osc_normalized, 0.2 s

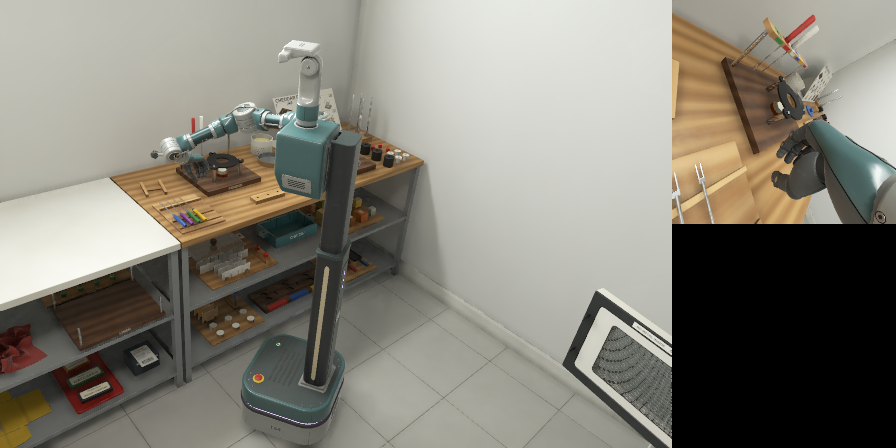R 584 -221 926, -29 -16 -94, 6 -99 15, 19, tips 15 30 124, 22 64 125, 4 64 125, -12 64 122, -28 66 110. Base. Camera -476 1652 2037, 19 -83 -52, -95 -29 11

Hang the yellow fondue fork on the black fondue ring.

[-0.115, 0.151, -0.069, 0.133, -0.181, -0.231, 0.60, 0.000, 0.000, 0.000, 0.000, 0.000, 0.000, 0.000, 0.000, 0.000, 0.000, 0.000, 0.000, 0.000, 0.000, 0.000, 0.000, 0.000, 0.000]
